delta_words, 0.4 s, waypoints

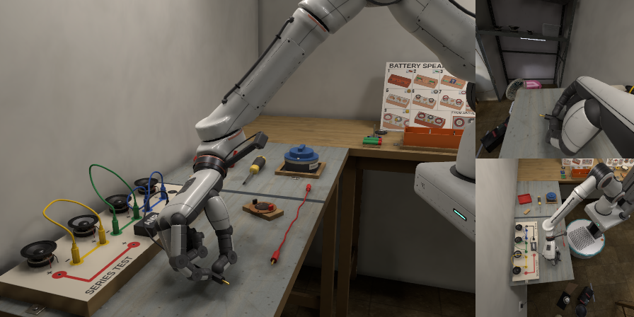R -52 407 644, 27 87 -41, -73 -9 -68, 0, tips 24 50 155, 26 78 157, 9 62 96, -14 59 85, -30 57 77. Base. Camera 1232, -1 29 96, 100 2 0

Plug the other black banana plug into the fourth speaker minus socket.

R left 11 up 35 away 34 tipaway 1 ccw 8 tipleft 11 open 1t501504498i501495498m500501496r500501496l500501496 B500500500
